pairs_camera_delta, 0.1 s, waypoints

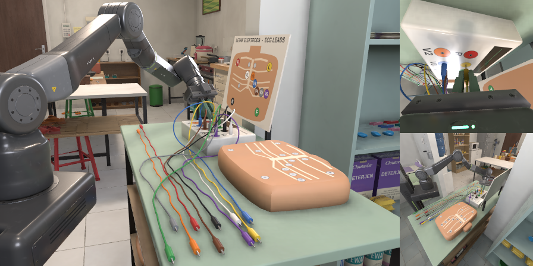R 44 -63 1195, 42 83 -36, 80 -15 58, 11. Camera 342, 0 -96 -26

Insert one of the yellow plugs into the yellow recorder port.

position x=-1 y=+14 z=+4 rotation rx=+0.2 ry=-0.1 rz=+0.1 grip=-11
